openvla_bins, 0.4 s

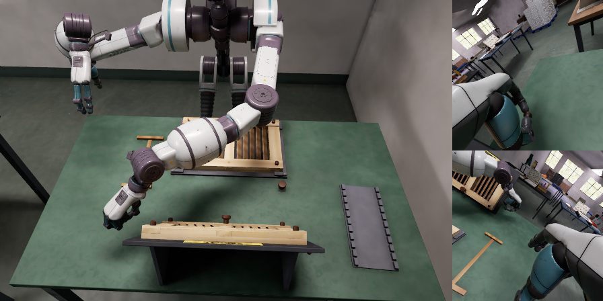R -501 -203 1188, 0 65 76, -4 76 -65, 119, tips 21 -14 152, 30 130 154, 6 130 155. L -335 239 1051, -3 67 74, 70 -51 49, 3, tips 24 -41 133, 27 -71 135, 9 -56 78. Base. Camera 1055, 0 -65 -76

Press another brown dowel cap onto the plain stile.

128 128 128 128 128 128 255 128 128 128 128 128 128 128 128 128 165 68 174 127 182 191 0 128 128 128 128 128 128 128 128 128 128 128 128
